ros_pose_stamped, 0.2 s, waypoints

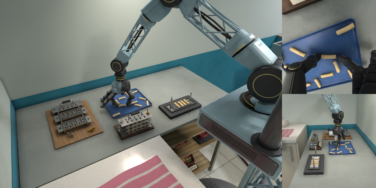R 716 261 848, -1 0 -100, 47 88 -1, 51, tips 0 -38 176, 30 124 157, 0 36 178, -30 124 157. Base. Camera -162 745 1590, 67 -49 -56, -58 -82 1
pose: {position: {x: 0.7161, y: 0.2614, z: 0.8482}, orientation: {x: -0.242, y: -0.970, z: 0.002, w: 0.002}}
gripper: {position: 0.0507}
thumb: {thumb_x: 0.0000, thumb_y: -0.0380, thumb_z: 0.1762}
index: {index_x: 0.0303, index_y: 0.1243, index_z: 0.1571}
middle: {middle_x: 0.0000, middle_y: 0.0359, middle_z: 0.1785}
ring: {ring_x: -0.0303, ring_y: 0.1239, ring_z: 0.1573}
base: {forward: 0.0000, left: 0.0000, turn_left: 0.000}

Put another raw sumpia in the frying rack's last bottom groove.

pose: {position: {x: 0.7158, y: 0.2607, z: 0.8479}, orientation: {x: -0.242, y: -0.970, z: 0.004, w: 0.003}}
gripper: {position: 0.0458}
thumb: {thumb_x: 0.0000, thumb_y: -0.0360, thumb_z: 0.1752}
index: {index_x: 0.0303, index_y: 0.1234, index_z: 0.1581}
middle: {middle_x: 0.0000, middle_y: 0.0328, middle_z: 0.1780}
ring: {ring_x: -0.0303, ring_y: 0.1234, ring_z: 0.1575}
